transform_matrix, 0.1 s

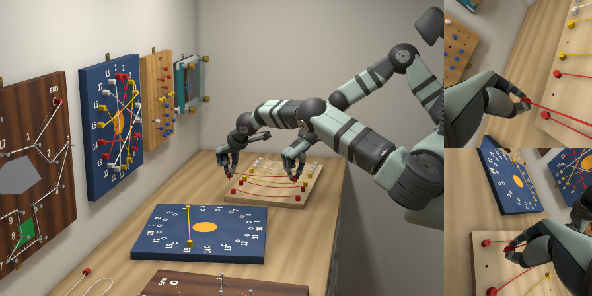R 506 -12 905, 0 -1 -100, 53 85 0, 2, tips 11 28 104, 16 48 106, 5 38 53, -8 35 47. L 696 63 904, 0 0 -100, -97 22 -1, 2, tips 12 -29 105, 15 -49 106, 6 -38 52, -8 -36 47. Base. Camera -316 1507 1482, 56 -78 -27, -81 -58 -1
right matrix: -0.847 0.532 0.002 0.506 0.532 0.847 -0.005 -0.012 -0.005 -0.004 -1.000 0.905; gripper: 0.002; thumb: 0.011 0.028 0.104; index: 0.016 0.048 0.106; middle: 0.005 0.038 0.053; ring: -0.008 0.035 0.047
left matrix: -0.222 -0.975 0.005 0.696 -0.975 0.222 -0.003 0.063 0.002 -0.005 -1.000 0.904; gripper: 0.002; thumb: 0.012 -0.029 0.105; index: 0.015 -0.049 0.106; middle: 0.006 -0.038 0.052; ring: -0.008 -0.036 0.047
base: 0.000 0.000 0.000

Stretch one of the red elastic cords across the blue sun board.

right matrix: -0.920 0.393 0.002 0.522 0.393 0.920 -0.005 0.021 -0.003 -0.004 -1.000 0.907; gripper: 0.000; thumb: 0.014 0.042 0.101; index: 0.016 0.034 0.101; middle: 0.005 0.038 0.052; ring: -0.008 0.036 0.047
left matrix: -0.197 -0.980 0.003 0.705 -0.980 0.197 -0.003 0.111 0.002 -0.004 -1.000 0.905; gripper: 0.000; thumb: 0.014 -0.045 0.099; index: 0.016 -0.033 0.100
